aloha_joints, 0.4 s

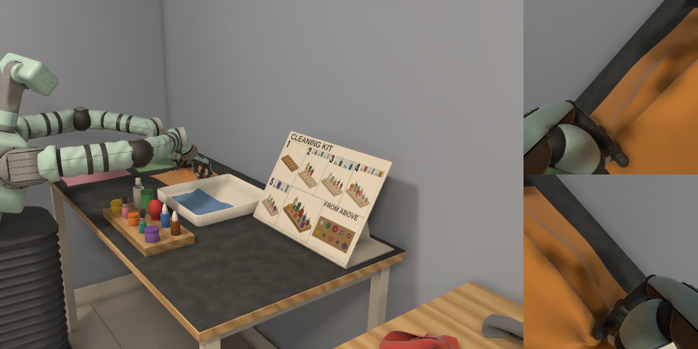R joints 105 38 -81 62 85 -70 74, 748 -91 821, 0 0 -100, 100 1 0, 0, tips 10 41 101, 17 33 102, 3 49 105. L joints 104 40 -81 64 84 -71 76, 745 99 817, 0 0 -100, -100 -1 0, 0, tips 9 -49 98, 17 -31 101, 4 -58 103. Torso joints 110. Base. Camera -110 -1748 1461, 54 78 -32, 83 -56 0
[1.820, 0.696, -1.406, 1.123, 1.464, -1.240, 1.335, 0.00, 0.009, -0.049, 0.098, 0.017, -0.031, 0.101, 0.004, -0.058, 0.103, 1.832, 0.671, -1.409, 1.084, 1.485, -1.228, 1.287, 0.00, 0.010, 0.041, 0.101, 0.017, 0.033, 0.102, 0.003, 0.049, 0.105, 0.110, 0.000, 0.000, 0.000]

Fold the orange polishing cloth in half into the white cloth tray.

[1.849, 0.707, -1.387, 1.125, 1.503, -1.283, 1.326, 0.00, 0.016, -0.063, 0.089, 0.015, -0.018, 0.092, 0.004, -0.054, 0.102, 1.860, 0.680, -1.390, 1.082, 1.521, -1.267, 1.277, 0.00, 0.017, 0.061, 0.089, 0.014, 0.018, 0.092, 0.004, 0.036, 0.099, 0.110, 0.000, 0.000, 0.000]
